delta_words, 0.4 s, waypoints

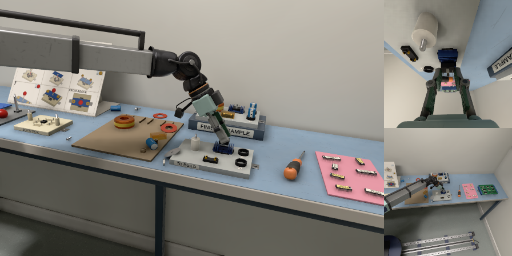R 114 322 745, 54 82 -16, 28 0 96, 27. Base. Camera 388, 2 38 93, 100 -6 0

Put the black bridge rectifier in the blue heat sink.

R down 13 away 1 tipright 1 close 27
